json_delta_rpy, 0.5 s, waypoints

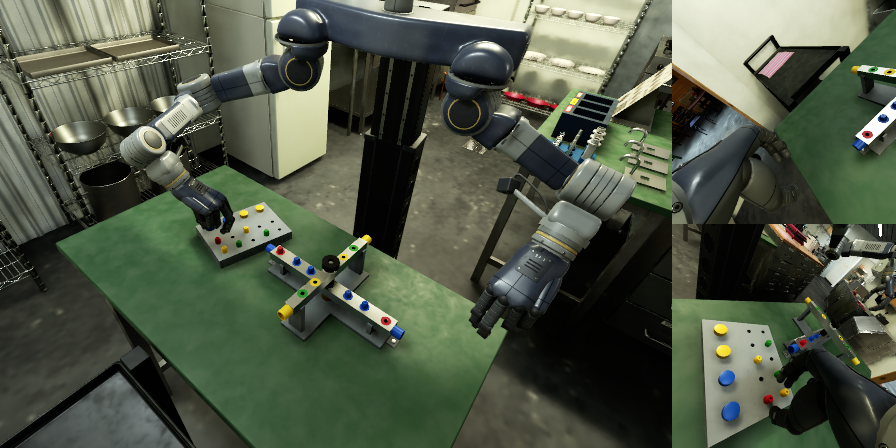R 406 -255 933, 0 0 -100, -35 94 0, 33, tips 15 23 125, 24 71 125, 7 71 125, -10 40 66, -21 39 59. L 442 377 1059, 0 -1 -100, -94 35 -1, 37, tips 15 -21 125, 23 -72 125, 6 -73 125, -10 -40 66, -21 -39 60. Base. Camera 881 301 1527, -69 -33 -64, -48 88 6

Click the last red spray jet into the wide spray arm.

{"right": {"position": {"x": 0.8, "y": 0.4, "z": -8.7}, "rotation": {"roll": -0.1, "pitch": 0.0, "yaw": 0.0}, "grip": 0.32, "thumb": {"thumb_x": 0.1, "thumb_y": 3.0, "thumb_z": 0.0}, "index": {"index_x": 0.0, "index_y": -2.5, "index_z": 0.0}, "middle": {"middle_x": 0.0, "middle_y": -2.5, "middle_z": 0.0}, "ring": {"ring_x": 0.0, "ring_y": 0.0, "ring_z": -0.8}, "little": {"little_x": 0.2, "little_y": 0.0, "little_z": 0.0}}, "left": {"position": {"x": 0.2, "y": 0.5, "z": -0.6}, "grip": 0.39, "thumb": {"thumb_x": 0.0, "thumb_y": 0.5, "thumb_z": 0.0}, "index": {"index_x": 0.0, "index_y": -0.1, "index_z": 0.0}, "middle": {"middle_x": 0.0, "middle_y": -0.1, "middle_z": 0.0}, "ring": {"ring_x": -0.1, "ring_y": 0.1, "ring_z": -0.4}, "little": {"little_x": 0.3, "little_y": 0.1, "little_z": 0.0}}, "base": {"forward": 0.4, "left": 0.1, "turn_left": 0.0}}
